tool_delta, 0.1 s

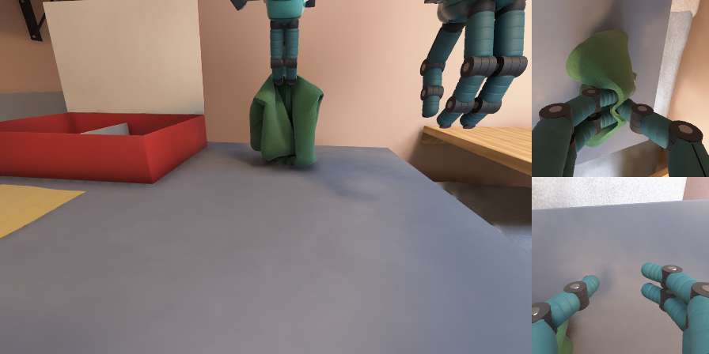R 206 27 279, 1 100 5, -14 5 -99, 41, tips 0 -30 146, 12 29 147, -12 29 147. L 35 -11 455, 6 91 42, 13 -42 90, 0, tips 0 5 142, 12 -8 145, -12 -8 145. Base. Head 8 22. Camera 964, 0 37 93, 100 0 0

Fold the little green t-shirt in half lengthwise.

R495502504502500500501t500500500i500500500m500500500 L500478504502500500500t500484491i500514493m500514494 B500500500
